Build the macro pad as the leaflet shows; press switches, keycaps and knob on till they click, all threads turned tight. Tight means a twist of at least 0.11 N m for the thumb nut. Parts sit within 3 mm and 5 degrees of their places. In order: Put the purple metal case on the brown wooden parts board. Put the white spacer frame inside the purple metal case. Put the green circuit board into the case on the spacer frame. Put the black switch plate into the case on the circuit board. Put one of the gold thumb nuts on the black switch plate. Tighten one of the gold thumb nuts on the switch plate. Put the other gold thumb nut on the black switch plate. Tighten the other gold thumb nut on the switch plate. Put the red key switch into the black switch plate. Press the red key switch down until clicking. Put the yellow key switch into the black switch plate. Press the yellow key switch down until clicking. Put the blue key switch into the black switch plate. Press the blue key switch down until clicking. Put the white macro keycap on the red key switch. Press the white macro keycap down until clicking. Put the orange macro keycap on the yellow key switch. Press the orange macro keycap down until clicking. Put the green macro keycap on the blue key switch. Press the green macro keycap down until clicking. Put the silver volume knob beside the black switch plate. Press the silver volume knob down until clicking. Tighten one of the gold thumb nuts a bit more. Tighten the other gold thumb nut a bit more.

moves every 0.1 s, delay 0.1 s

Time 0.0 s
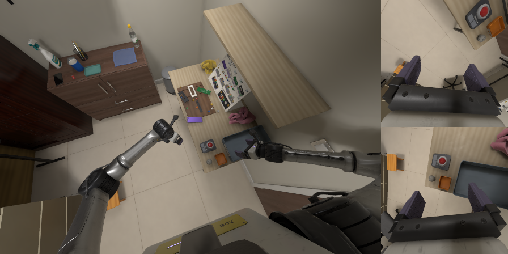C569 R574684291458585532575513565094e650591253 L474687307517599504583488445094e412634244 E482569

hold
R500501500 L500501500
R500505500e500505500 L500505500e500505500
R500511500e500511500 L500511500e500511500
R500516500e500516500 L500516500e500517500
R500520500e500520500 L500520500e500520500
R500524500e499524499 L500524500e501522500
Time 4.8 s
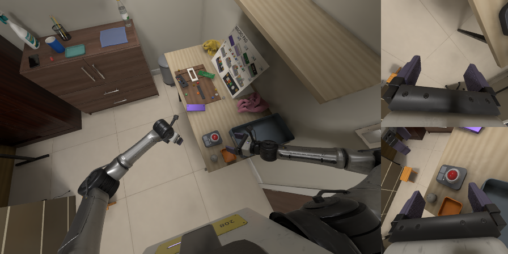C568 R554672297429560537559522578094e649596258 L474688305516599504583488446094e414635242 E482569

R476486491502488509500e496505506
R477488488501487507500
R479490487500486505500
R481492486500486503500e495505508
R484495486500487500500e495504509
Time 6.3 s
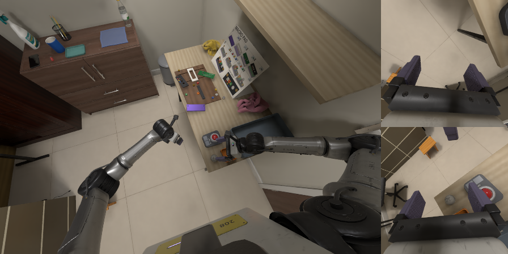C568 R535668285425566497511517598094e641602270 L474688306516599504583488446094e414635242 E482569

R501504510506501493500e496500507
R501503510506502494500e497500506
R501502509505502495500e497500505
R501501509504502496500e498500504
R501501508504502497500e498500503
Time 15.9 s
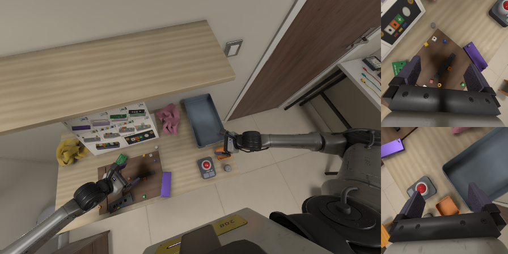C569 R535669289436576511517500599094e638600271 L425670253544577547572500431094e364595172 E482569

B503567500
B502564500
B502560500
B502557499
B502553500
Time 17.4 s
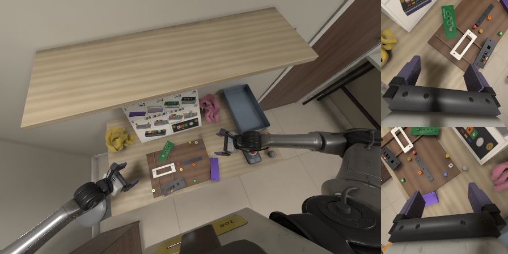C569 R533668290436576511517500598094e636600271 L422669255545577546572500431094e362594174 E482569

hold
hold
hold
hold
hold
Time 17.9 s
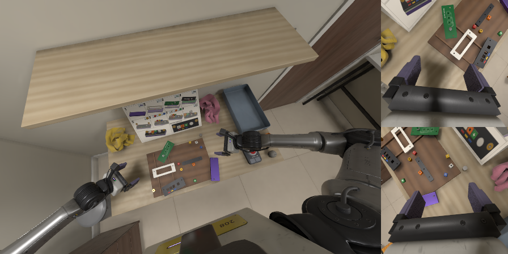C569 R533668290436576511517500599094e636600271 L423669255545577546572500431094e362594174 E482569

hold
E501500
E514500
E538500
E562500
E570500
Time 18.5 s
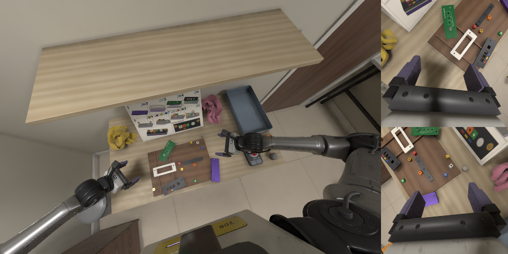C570 R535668286437576512519500598094e637600265 L424669252545577546571500429094e361594173 E485569

E555500
hold
hold
hold
hold
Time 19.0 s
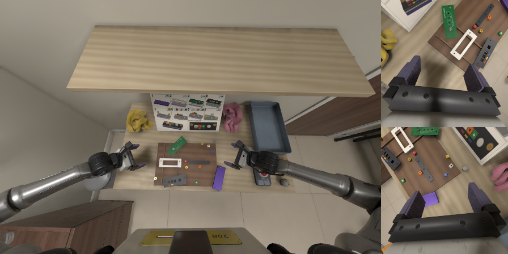C569 R557671275443576530547500588094e649602226 L441672275557577530547500412094e358597217 E500569

hold
hold
R499502498501496499478
R498504495502492497500
R497506491504487494500
R496509488505481492500
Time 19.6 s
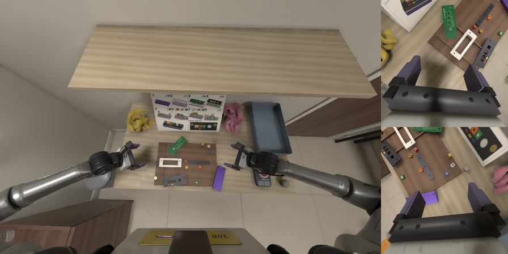C569 R557672274443578528540497592089e648603225 L441672276557577530546500411094e358597218 E500569

R494511485506476491500
R493513483507473490500
R493514481507470488500
R494514481507470488500
R494514482508470488500e491507517
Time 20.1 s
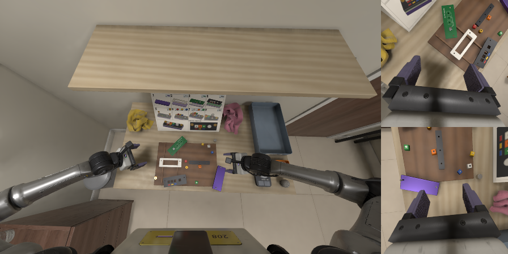C569 R553679265450586511491482598072e646605231 L441672276557577530547500411094e358597218 E500569

R495515482508470488500
R495514482508470488500
R495514482507470488500
R495513483507471489500
R495512485507473490500
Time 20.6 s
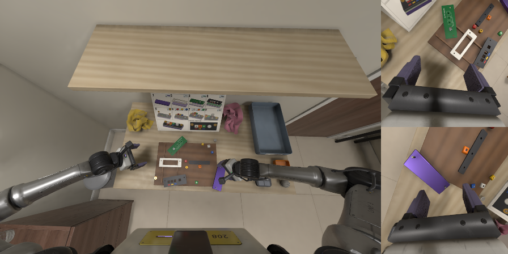C569 R551686255467594501436477574072e640610239 L441671276557577530547500411094e358597218 E500569

R496511487506476491500
R497510489505480492500
R497512491505483493500e487509512
R497515491504485494500
R498517494503490495500
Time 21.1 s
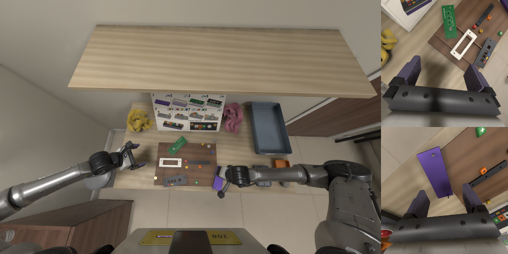C569 R548693249481598500410483540072e633616245 L441671276557577530546500411094e358597218 E500569

R499516496501495498500
R500510498500498499500
hold
hold
hold
R501507501500500500490
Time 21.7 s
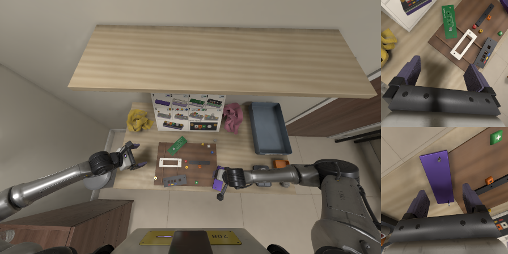C569 R548698248485599501407485533072e630619247 L441671276557577530546500411094e358597218 E500569

R502515502500500499500
R502519502
R501519501
R501515500
R500510500500500499460
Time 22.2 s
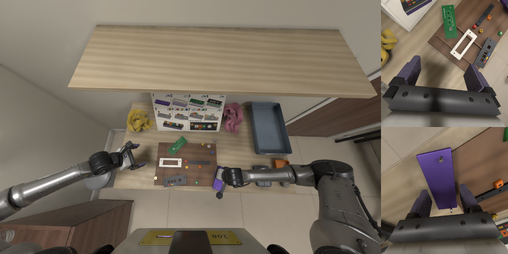C569 R549705248486599501407486533062e628622247 L441671276557577530546500411094e358597218 E500569

R500505500500500499460
R500501500500500500460
R500501500500500500490
R500500500500500500490
R500493500500500500490
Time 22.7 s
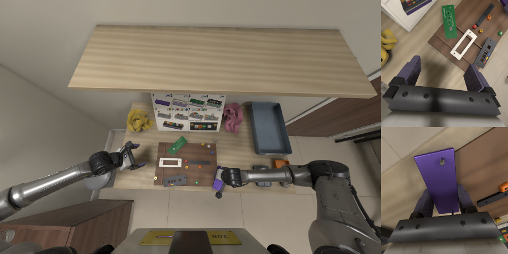C569 R549708248486599501407487533052e627623247 L441671276557577530546500411094e358597218 E500569

R499484501
R496476505500504500500
R492474510499509500500
R486482515499515499500
R480493519499519498500
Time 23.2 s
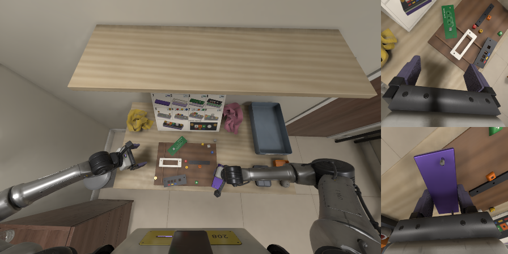C569 R547698251487599501410488542052e628621248 L441671276557577530546500411094e358597218 E500569

R474500524498525498500
R470501530498530497500e470518514
R468500533498533497500e466518515
R467500534498534497500
R467501533498535497500
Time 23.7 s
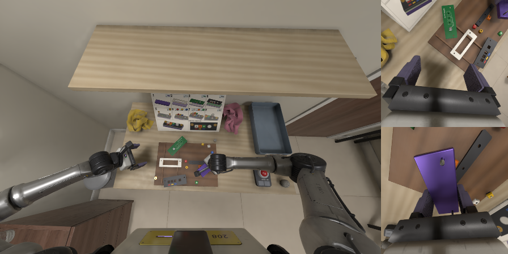C569 R532698266493600503443494582052e615629254 L441672276557577530547500411094e358597218 E500569

R467501532498534497500
R470500530498530498500
R475500526498526498500
R482500518499519498500
R488500511500513499500
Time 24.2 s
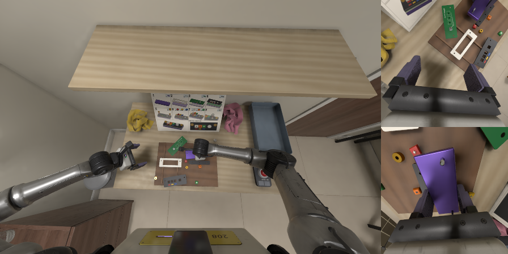C569 R516699282500600500495500600052e595638259 L441672276557577530547500411094e358597218 E500569

R494499506
R499499502500502500500
hold
hold
R500504500
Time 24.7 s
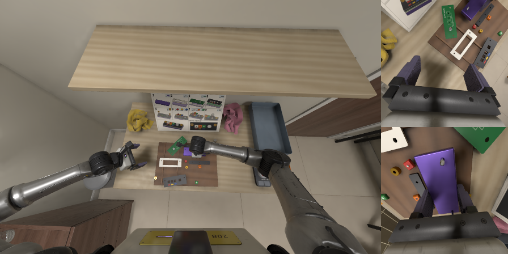C569 R514699284500600500504500600052e591639260 L441672276557577530546500411094e358597218 E500569

R500509501
R500511500
R500511500
R500510500
R500507501
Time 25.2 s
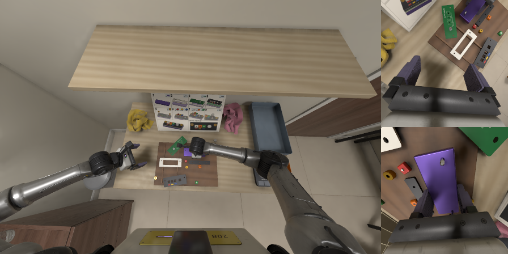C569 R514705284500600500504500600052e590640259 L441672276557577530546500411094e358597218 E500569

R500505501
R500504500
hold
hold
hold
R500500500500500500510 L506503499500503500478
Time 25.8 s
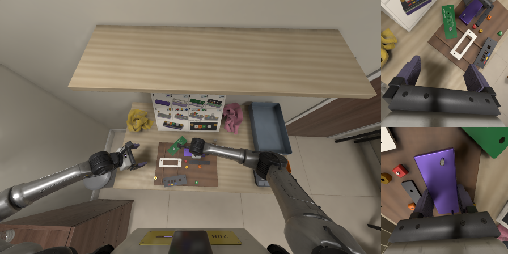C569 R514707284500600500504500600052e589641258 L441672276557577530546500411094e358597218 E500569

L514507497500506501500
L524511496500510501500
L531515494499513502500
L537517493499515502500
L540519492499517502500
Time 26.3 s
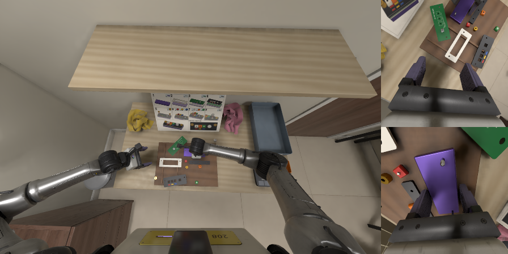C569 R514707284500600500504500600062e589641258 L450676274559578522534500406072e362605223 E500569

L541520492499518502500
R500499500 L540519493500517502500
R500493500 L535520493500515502500
R500486500 L528522494499512502500e523521519
R501478501500500501500 L517520497500507501500
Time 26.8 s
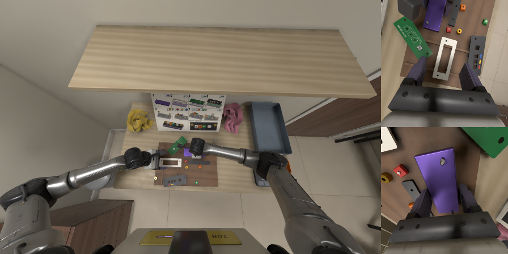C569 R514706284500600500504500600062e589640258 L471687270560580502504500400072e375623233 E500569

R503474503500500503500 L507517499500503500500
R509475504500500508500 L501510499500501500500
R516480506500500513500
R523486509500499517500
R525492511500499520500
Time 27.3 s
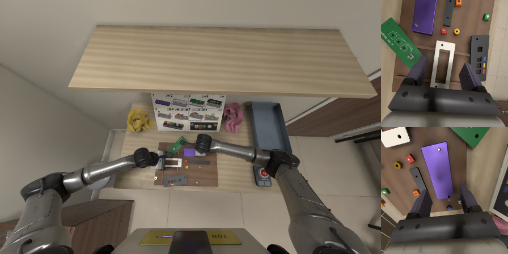C569 R518694286489599501504500600062e599636258 L476694269559581498496500400072e380627236 E500569

R529494513500500524500
R533492515500500527500
R533492514501500526500
R528493513501501522500
R520495510501501516500
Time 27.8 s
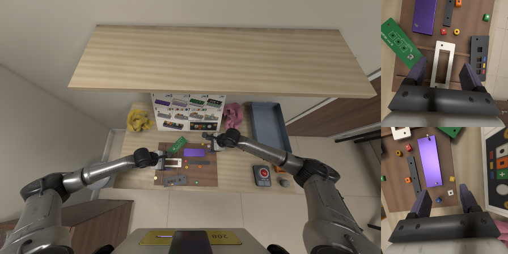C569 R534689292448585501503500600062e622628247 L476694269559581498497500400072e380627236 E500569

R513496507501500511500 L499500500
R506498503500500506500
R502499501500500502500
hold
hold
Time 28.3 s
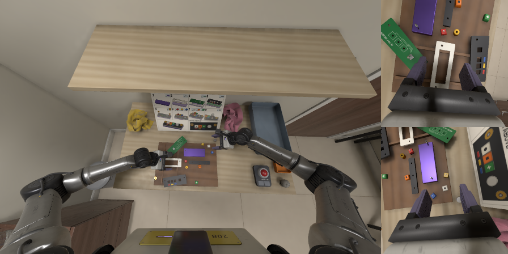C569 R540687296433575503504500600062e628626242 L476694269559581498497500400072e380627236 E500569

L500507500500500500494
L500515500500500499500
L500519499
L500518499500499499500
L500514500500499499496
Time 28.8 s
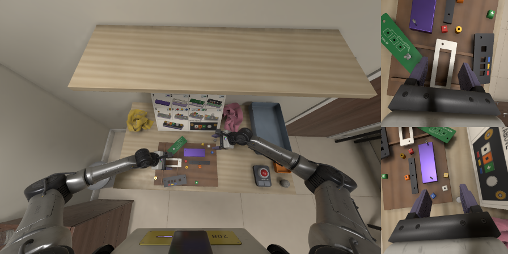C569 R540687296433575503504500600062e628626242 L476699269560580498497500400066e381629236 E500569

L500509500500500500500
L499505501
hold
L500500500
L501499500500500500494
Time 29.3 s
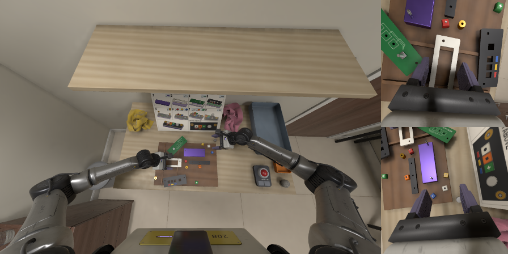C569 R540687296433575503504500600062e628626242 L475704269560580498497500400062e383630236 E500569

hold
L500500500500500500494
hold
L500500500500500500494
hold
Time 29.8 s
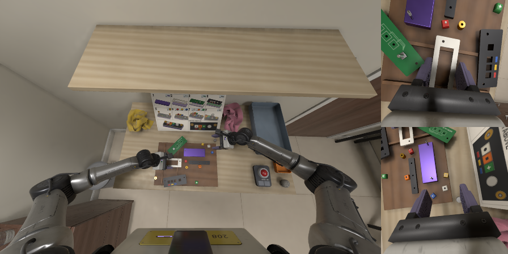C569 R540687296433575503504500600062e628626242 L476704269560580498497500400052e383630236 E500569

L500499500500500500494
L500494500
L500486501
L503479503
L510475505
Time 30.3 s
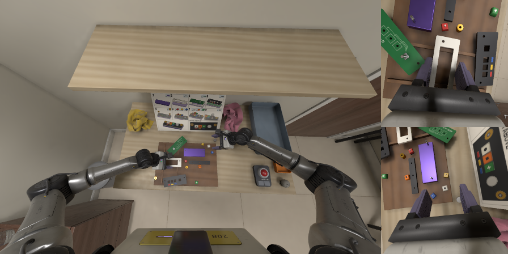C569 R540687296433575503504500600062e628626242 L476699269560580498497500400051e382630236 E500569

L524483512
L537493518
L543499522500500501500
L542501522e537516526
L538501520
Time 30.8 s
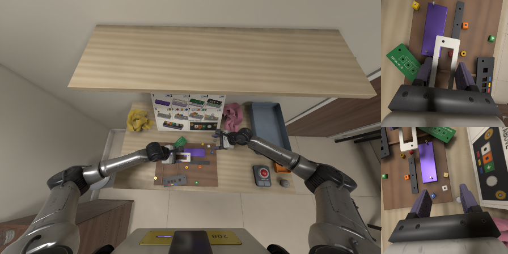C569 R540687296434575503504500600062e628626242 L492694277559580498497500400051e391634243 E500569

L532501517
L525501513
L517501508
L508500504
hold
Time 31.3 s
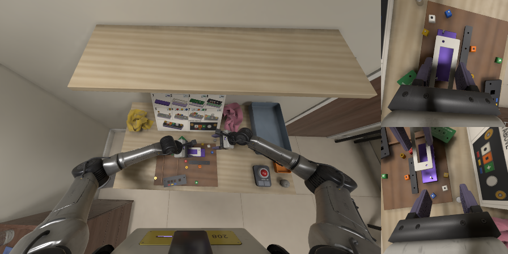C569 R540687296434575503504500600062e628626242 L506694284559581498497500400051e406639252 E500569

hold
hold
L504500500
L509500500499501501500
L515502500
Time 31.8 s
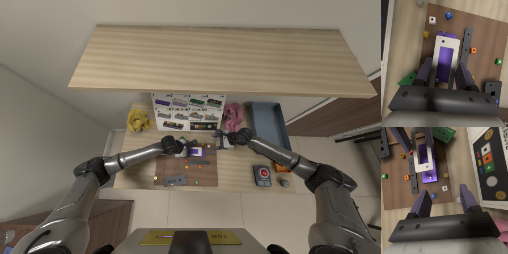C569 R540687296433575503504500600062e628626242 L507694284559581498497500400051e407639252 E500569

L517503500499500501500
L512506499
L506509499
L501509500
L500506500
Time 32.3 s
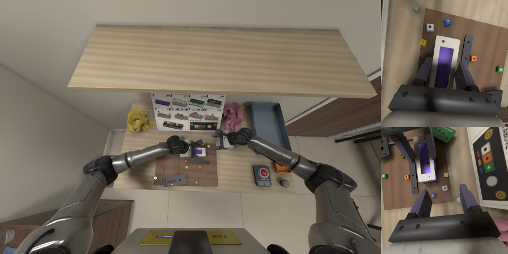C569 R540687296434575503504500600062e628626242 L513697284558581497496498400051e413642254 E500569

L500505500
L500504500
L500504500
L500504500
hold
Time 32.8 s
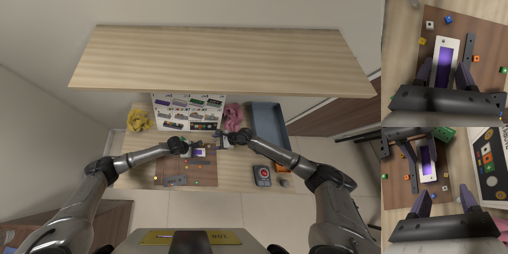C569 R540687296433575503504500600062e628626242 L513700284558581497496498400051e414642253 E500569

L500501500
hold
hold
R508500499 L500503500
R516500499 L500505500500500500511
R520500499 L501504500
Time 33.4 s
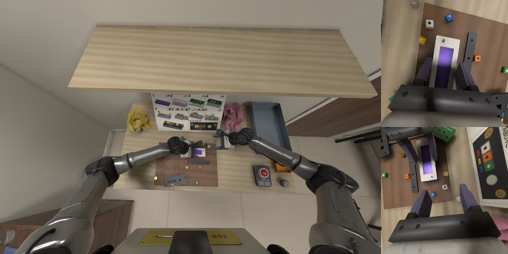C569 R543687295433575503504500600062e628625241 L513701284558581497496498400051e414643253 E500569

R518500500
R511501500
hold
R500500500
L499500500
